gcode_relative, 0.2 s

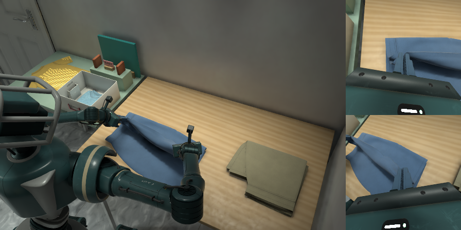R 383 -420 940, 69 26 -67, 34 -94 0, 3. L 545 -71 889, 65 -35 -68, -52 -86 -5, 4. Base. Camera -452 -637 1958, 69 21 -69, 24 -97 -6

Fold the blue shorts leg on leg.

T1 G91 G1 X-20.7 Y4.8 Z-20.9 A0.6 B-0.2 C0.1 S0.0
T2 G91 G1 X-12.2 Y3.7 Z-12.4 A-0.6 B-0.6 C0.4 S0.0
